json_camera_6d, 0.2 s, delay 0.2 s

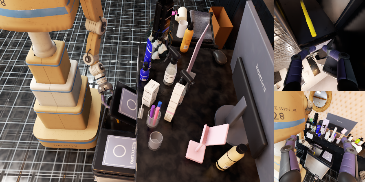R -604 -186 723, 94 -19 29, 34 61 -71, 126, tips 0 -74 146, 0 74 147. L -143 89 1257, 38 92 7, 90 -36 -24, 17, tips 0 16 145, 0 -17 146. Camera 1760, 6 -59 -81
{"right": {"position": [-0.604, -0.186, 0.723], "rotation": [0.039, -0.768, -0.639, 0.345, 0.610, -0.713], "gripper": 0.126, "thumb": [0.000, -0.074, 0.146], "index": [0.000, 0.074, 0.147]}, "left": {"position": [-0.143, 0.089, 1.257], "rotation": [0.194, -0.158, 0.968, 0.902, -0.359, -0.239], "gripper": 0.017, "thumb": [0.000, 0.016, 0.145], "index": [0.000, -0.017, 0.146]}}

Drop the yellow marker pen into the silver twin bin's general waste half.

{"right": {"position": [-0.604, -0.186, 0.723], "rotation": [0.039, -0.769, -0.638, 0.345, 0.610, -0.714], "gripper": 0.126, "thumb": [0.000, -0.074, 0.146], "index": [0.000, 0.074, 0.147]}, "left": {"position": [-0.143, 0.089, 1.258], "rotation": [0.195, -0.160, 0.968, 0.902, -0.357, -0.241], "gripper": 0.030, "thumb": [0.000, 0.025, 0.146], "index": [0.000, -0.022, 0.146]}}
